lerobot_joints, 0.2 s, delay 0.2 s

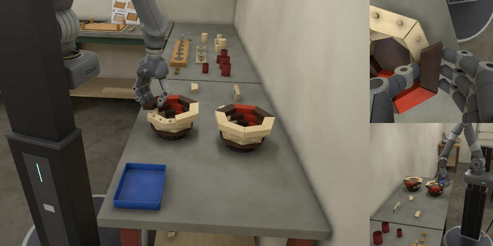R joints 93 19 22 141 -24 29 -143, 159 -306 120, -2 4 -100, 17 98 4, 32, tips 0 -31 176, 30 25 178, 0 25 179, -30 25 178. Torso joints 864. Base. Camera -795 -729 610, 83 25 -49, 31 -95 3
{"j1.pos": 92.7, "j2.pos": 18.5, "j3.pos": 22.0, "j4.pos": 141.3, "j5.pos": -24.5, "j6.pos": 28.9, "j7.pos": -143.1, "grip.pos": 21, "thumb_x.pos": 0.0, "thumb_y.pos": -30.8, "thumb_z.pos": 175.7, "index_x.pos": 30.3, "index_y.pos": 25.1, "index_z.pos": 177.9, "middle_x.pos": 0.0, "middle_y.pos": 24.7, "middle_z.pos": 178.7, "ring_x.pos": -30.3, "ring_y.pos": 24.5, "ring_z.pos": 178.2, "t1.pos": 864.5, "forward.pos": 0.0, "left.pos": 0.0, "turn_left.pos": 0.0}

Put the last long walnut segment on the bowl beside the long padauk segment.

{"j1.pos": 91.3, "j2.pos": 16.0, "j3.pos": 25.2, "j4.pos": 139.0, "j5.pos": -22.9, "j6.pos": 34.4, "j7.pos": -145.1, "grip.pos": 38, "thumb_x.pos": 0.0, "thumb_y.pos": -42.0, "thumb_z.pos": 175.8, "index_x.pos": 30.3, "index_y.pos": 38.3, "index_z.pos": 177.9, "middle_x.pos": 0.0, "middle_y.pos": 38.3, "middle_z.pos": 177.8, "ring_x.pos": -30.3, "ring_y.pos": 38.7, "ring_z.pos": 178.1, "t1.pos": 864.5, "forward.pos": -0.2, "left.pos": 0.0, "turn_left.pos": 0.0}
